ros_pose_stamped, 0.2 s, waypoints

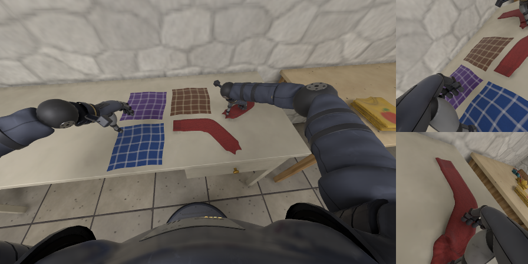R 668 -271 821, 0 -1 -100, 50 -87 1, 86, tips 15 -4 124, 21 97 125, 4 97 126, -12 97 122, -28 97 106. L 497 262 972, 13 -5 -99, -93 34 -14, 69, tips 15 -4 124, 21 -89 125, 4 -89 125, -12 -89 122, -27 -90 109. Base. Head -5 55. Camera 122 -6 1395, 57 -5 -82, -9 -100 0
right_pose: {position: {x: 0.6678, y: -0.2707, z: 0.8210}, orientation: {x: 0.966, y: 0.258, z: 0.000, w: 0.006}}
right_gripper: {position: 0.0858}
right_thumb: {thumb_x: 0.0146, thumb_y: -0.0037, thumb_z: 0.1241}
right_index: {index_x: 0.0206, index_y: 0.0971, index_z: 0.1252}
right_middle: {middle_x: 0.0039, middle_y: 0.0970, middle_z: 0.1258}
right_ring: {ring_x: -0.0124, ring_y: 0.0973, ring_z: 0.1217}
right_little: {little_x: -0.0280, little_y: 0.0968, little_z: 0.1063}
left_pose: {position: {x: 0.4968, y: 0.2617, z: 0.9720}, orientation: {x: -0.573, y: 0.816, z: -0.059, w: 0.041}}
left_gripper: {position: 0.0694}
left_thumb: {thumb_x: 0.0150, thumb_y: -0.0044, thumb_z: 0.1244}
left_index: {index_x: 0.0210, index_y: -0.0887, index_z: 0.1251}
left_middle: {middle_x: 0.0036, middle_y: -0.0890, middle_z: 0.1252}
left_ring: {ring_x: -0.0125, ring_y: -0.0893, ring_z: 0.1215}
left_little: {little_x: -0.0271, little_y: -0.0903, little_z: 0.1088}
base: {forward: 0.0000, left: 0.0000, turn_left: 0.000}
head: {pan: -0.087, tilt: 0.959}

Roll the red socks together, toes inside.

right_pose: {position: {x: 0.6681, y: -0.2702, z: 0.8166}, orientation: {x: 0.966, y: 0.259, z: 0.000, w: 0.007}}
right_gripper: {position: 0.0852}
right_thumb: {thumb_x: 0.0146, thumb_y: -0.0027, thumb_z: 0.1241}
right_index: {index_x: 0.0207, index_y: 0.0975, index_z: 0.1246}
right_middle: {middle_x: 0.0035, middle_y: 0.0971, middle_z: 0.1258}
right_ring: {ring_x: -0.0125, ring_y: 0.0959, ring_z: 0.1217}
right_little: {little_x: -0.0280, little_y: 0.0963, little_z: 0.1067}
left_pose: {position: {x: 0.4967, y: 0.2617, z: 0.9720}, orientation: {x: -0.573, y: 0.816, z: -0.059, w: 0.041}}
left_gripper: {position: 0.0696}
left_thumb: {thumb_x: 0.0150, thumb_y: -0.0041, thumb_z: 0.1244}
left_index: {index_x: 0.0210, index_y: -0.0883, index_z: 0.1251}
left_middle: {middle_x: 0.0037, middle_y: -0.0892, middle_z: 0.1252}
left_ring: {ring_x: -0.0124, ring_y: -0.0895, ring_z: 0.1216}
left_little: {little_x: -0.0271, little_y: -0.0911, little_z: 0.1088}
